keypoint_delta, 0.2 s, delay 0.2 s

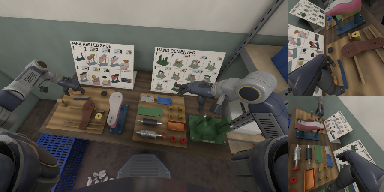R 204 446 258, 0 100 0, -64 0 77, 96, tips 15 -12 123, 21 106 124, 4 106 125, -13 107 122, -28 104 102. L -438 616 414, -19 98 -4, -95 -20 -23, 45, tips 15 -3 125, 15 -84 120, 6 -44 74, -10 -40 66, -21 -40 60. Base. Head 0 57. Camera 698, 0 84 54, 100 0 0

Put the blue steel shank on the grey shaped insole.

R500500500 L485503499548510478491496505t501485482i501514488m500500500r500500500l500500500 B500500500
